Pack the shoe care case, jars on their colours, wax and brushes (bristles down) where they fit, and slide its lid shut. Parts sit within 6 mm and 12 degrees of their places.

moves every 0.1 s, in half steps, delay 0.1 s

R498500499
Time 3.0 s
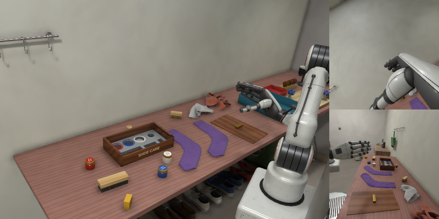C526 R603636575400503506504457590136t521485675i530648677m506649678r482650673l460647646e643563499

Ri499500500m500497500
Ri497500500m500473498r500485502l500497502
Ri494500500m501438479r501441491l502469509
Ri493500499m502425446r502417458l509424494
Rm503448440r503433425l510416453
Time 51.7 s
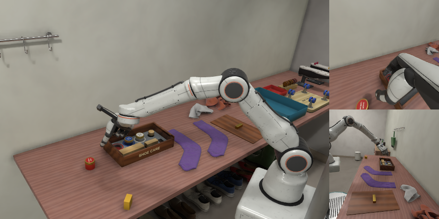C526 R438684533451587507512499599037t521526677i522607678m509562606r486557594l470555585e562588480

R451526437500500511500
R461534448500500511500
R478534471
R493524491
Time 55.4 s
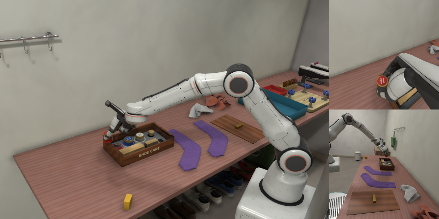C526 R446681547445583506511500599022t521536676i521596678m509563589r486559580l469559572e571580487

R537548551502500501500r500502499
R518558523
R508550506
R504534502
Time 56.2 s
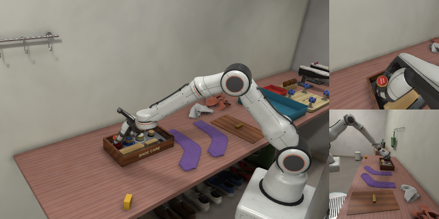C526 R453695556444583506511500599023t521536676i521596678m509564589r486561579l469559572e569584491

R501506498
R499516497
R501522498
R503522499500500500500
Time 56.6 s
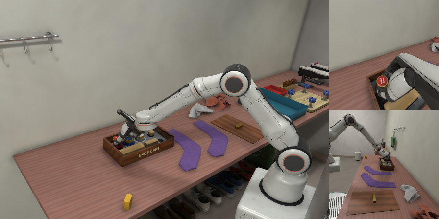C526 R452698556445583506511500599023t521536676i521596678m509564589r486561579l469559572e567585492

R503520499
R503518499
R502508501
hold
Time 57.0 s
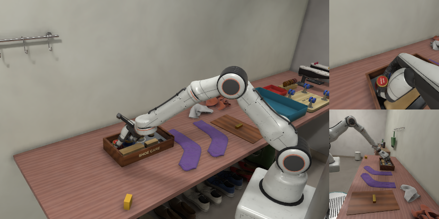C526 R453702556445583506511500599023t521536676i521596678m509564589r486561579l469559572e566587492

hold
hold
Rt501510498i502490498
Rt499500500i500499500
Rt500499500i500501500
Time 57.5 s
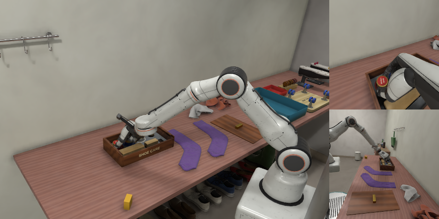C526 R452702556445583506511500599023t521535676i521597678m509564589r486561579l469559572e566587492

Rt500499500i500501500
Rt501499500i500502500
Rt501498500i500502500
Rt500497500i500503500
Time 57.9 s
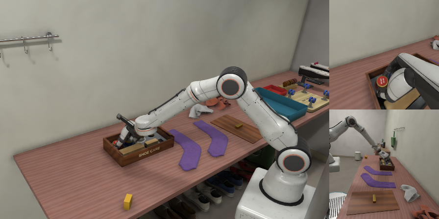C526 R452702556445583506511500599027t521533677i521599678m509564589r486561579l469559572e566587492

Rt500498500m500500502r500499501l500499501
Rm500499508r500498506l501498505
Rm500497510r500498505l502496506
R503492499m500499510r500498509l501498507
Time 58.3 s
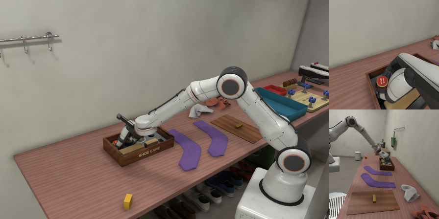C526 R452702556445583506511500599029t521531677i521602678m509562597r486559584l470557576e566587492

R503478499m500500507r500500506l500499504
R504460491498500499500m500500503r500501505
R509442475497500497500m499500503r500500503l501500502
R515438450496500494500t500495500i500504500l501500502
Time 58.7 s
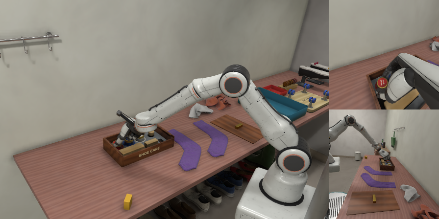C526 R453694554445584506511500599029t521531677i521602678m509561603r486559591l469555581e569583490

R520448424495500491500i500505500m500501502r500499502l501500503
R523462407494500489500r500499502
R523472401492498488500l500500502
R527480398492498488500
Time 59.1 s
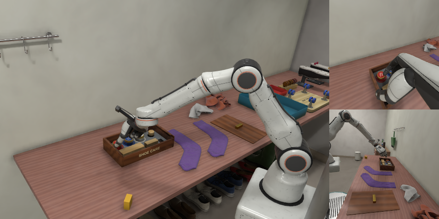C526 R458686535451587503511503599037t521526677i521607678m509562605r486557594l470555584e576575482

R528484396492498488500
R527490398492500488500
R525492397492500488500
R528496396493498486500
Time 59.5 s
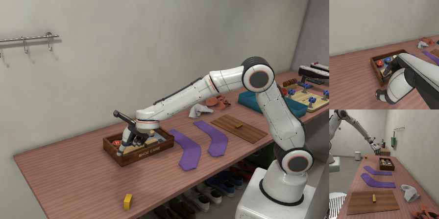C526 R464683512458591499512507599037t521526677i521607678m509562605r486557594l470555584e581572474

R528498396491498485500
R528500395490500487500
R527504398492500488500
R527508398492498488500
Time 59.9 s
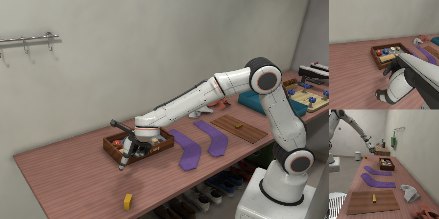C526 R470683489467594495513510599037t521526677i521607678m509562605r486557594l470555584e582571467

R525512397490498487500
R525520402492498488500
R524530410492500488500
R520536434
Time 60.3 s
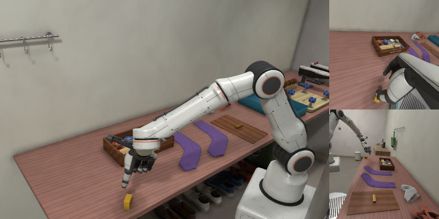C526 R475688468475596490514514598037t521526677i521607678m509562605r486557594l470555584e581572460

R510534467495500496500
R505524489
R501510498
hold
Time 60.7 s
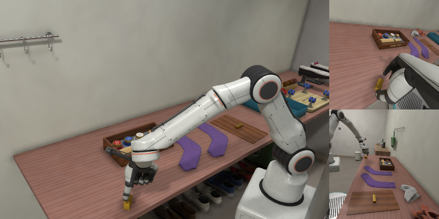C526 R477694463477597489514515598037t521526677i521607678m509562605r486557594l470555584e578574458

hold
hold
R502508501500498500500
R501522503t500504500i500496500
R503534503t501506499i501494499r500500499
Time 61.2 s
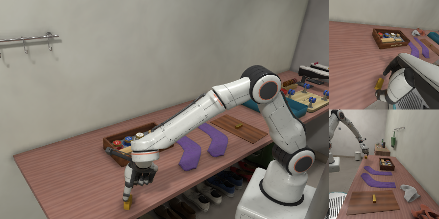C526 R476695463477597488513515598037t521526677i521607678m509562605r486557594l470555584e577575458

R504540502t500502500i500497500r499500500
R502534501i500499500
R502524501t500499500
R502508501
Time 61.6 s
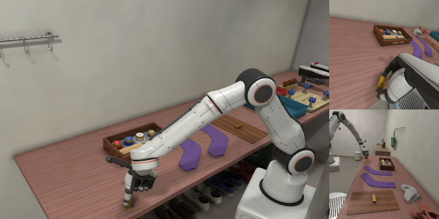C526 R476703463477597488513515598032t521529677i521604678m509562605r485557594l469555584e574578457

hold
hold
hold
Rt500502501i500496500
Rt500504501i500494500
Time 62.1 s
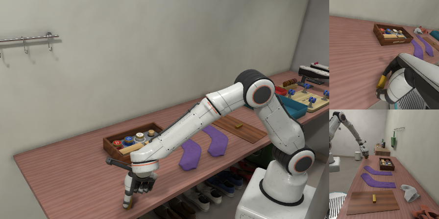C526 R476704463477597488513515598031t521530676i522603678m509562605r485557594l469555584e574578457

Rt500505500i500494500
Rt500506500i500494500
Rt500505500i500494500
Rt500503499i500496499
Rt501509497i501490497m500500497r500500497l501501497
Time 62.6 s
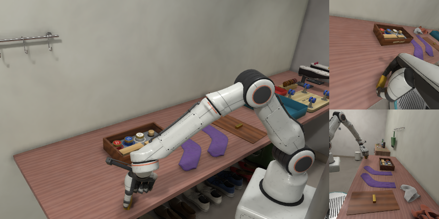C526 R476704463477597488513515598024t521534677i522597679m509562605r485557594l469555584e574578457

Rt501516496i502484496m500499495r500500496l501501496
R502496501t501518496i502483496m500500495r500500496
R504484502m500500495r500500496l501501496
R504470506m500500496r500501496
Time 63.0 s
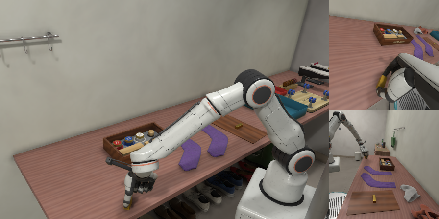C526 R476704463477597488513515598022t521536676i522596678m509562600r486557589l470556580e575577458

R509456526500494500500i502483495m500500496r500501496l501501497
R515448550500490500500m500500496r500501496l500501497
R523450573500486500500m500500496r500501496l500501497
R526454590500482500500m500500496r500501496l500501497
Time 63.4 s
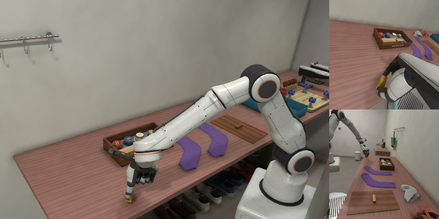C526 R479694471478597487508515599022t521535676i521595678m509562594r486558584l469558576e583571463

R528464595500480500500
R529472598500480500500m500501497r500501497l500501498
R530478600502480501500
R530480600502480501500m500502498r499502498
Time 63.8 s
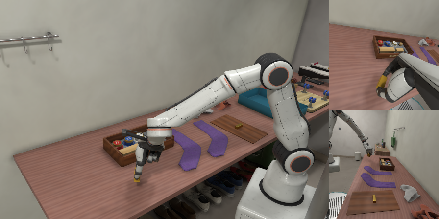C526 R484687492481597483492516598022t521536676i521595678m509563590r486559580l469559573e593565472

R530482600502480501500
R531484603502480501500
R530488602502480501500
R530490602502478501500
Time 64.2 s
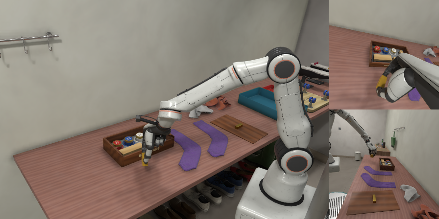C526 R491684514484597480476516596023t521536676i521595678m509564589r485560579l469560572e601562478

R529490600502480501500
R529492600502480501500
R527494594502480501500
R525496587502482501500
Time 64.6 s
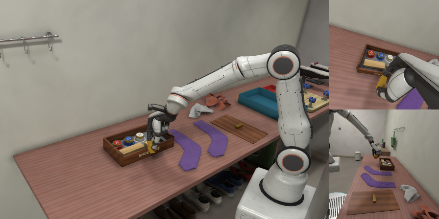C526 R497683536487597478461516591023t521536676i521595678m509564589r485560579l469560572e603562485

R524498585502484501500
R524502580502484501500
R523502578502484501500
R523504578502484501500
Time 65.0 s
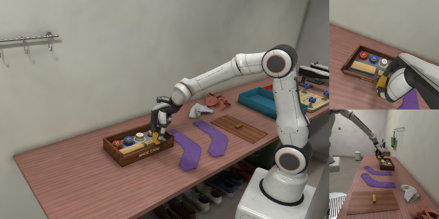C526 R502683555490597476449516585023t521536676i521595678m509564589r485560579l469560572e601564492

R524510580502484501500
R525518578502484501500
R522532570502484501500
R516542553502488501500
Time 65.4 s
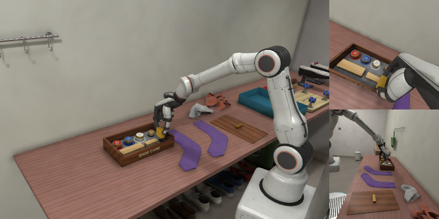C526 R507687572493597475439516578023t521536676i521595678m509564589r485560579l469560572e598569503

R510542528
R504532506
R503518497502500501500
hold
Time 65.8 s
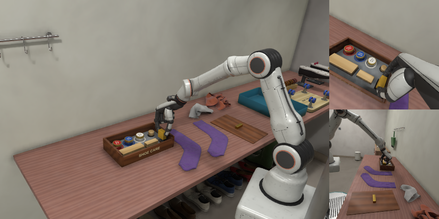C526 R509695578495597475436516575023t521536676i521595678m509564589r485560579l469560572e596572507

hold
hold
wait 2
R501498498
hold
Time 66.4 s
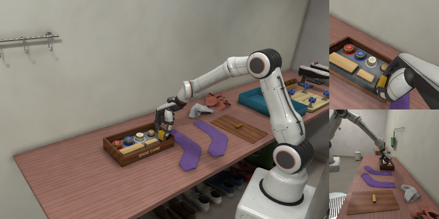C526 R509695578494597476436515575023t521536676i521595678m509564589r485560579l469560572e596572507

R501496498
hold
R501498498
hold
R501504498
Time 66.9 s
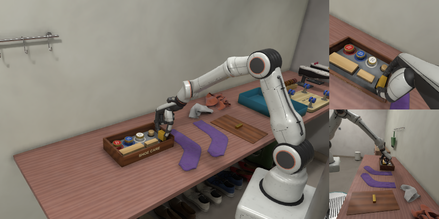C526 R508695577494597476436515575023t521536676i521595678m509564589r485560579l469560572e596572507

R501512498500498500500
R501518498
R500522500
R503524499
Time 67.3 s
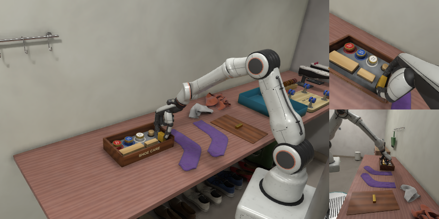C526 R508699577495597475435515574023t521536676i521595678m509564589r485560579l469560572e594573509

R503520499
R501512498
R501506498
hold
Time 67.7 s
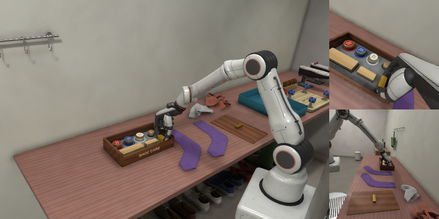C526 R508703577495597475435515574023t521536676i521595678m509564589r485560579l469560572e593574510

hold
Rt500513497i502487497
Rt500504499i501496499
Rt500499500i500501500
Rt500499500i500501500
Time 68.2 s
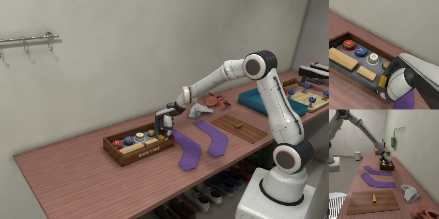C526 R508703577495597475435515574024t521535676i521597678m509564589r485560579l469560572e593574510

Rt500498500i500501500
Rt500497500i500501500
Rt500497500i500502500
Rt500496500
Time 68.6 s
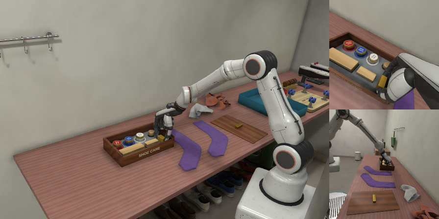C526 R508703577495597476435515575027t521533676i521599678m509564589r485560579l469560572e593574510

R503496499
R503488499
R503478499r501500500l499500500
R503460499t500498501
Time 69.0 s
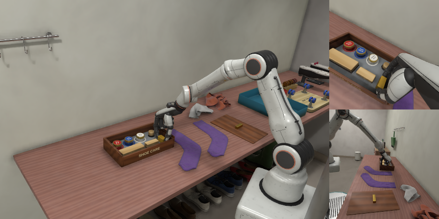C526 R508701577494597476435515575030t521531676i521600678m509564589r486560579l468560572e594574509

R504446502t500497500i500503500m500499502r500499501l500499501
R515440506t500496500i500506500m500499508r500499505l500500502
R526444511m500497510r500498505l502498504
R526462511i500503500m499498510r500498510l502497508
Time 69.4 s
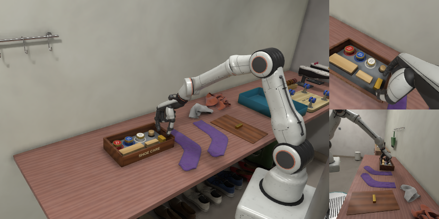C526 R511689579494597476435515575036t521527676i521605678m509562596r486559583l468559575e599570505

R520480509m499500508l501498505
R512494503r500499506
Rm500501503r500500503l501500502
Rr500500503l501500502
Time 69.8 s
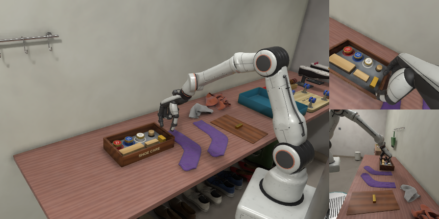C526 R514686580494597476435515575037t521526676i521607678m509562604r486557592l469556580e601569505

Rl500500502
Rm500500501l500500502
Rt500496501i501506501m500500506
Rt500483503i503519503m499505530
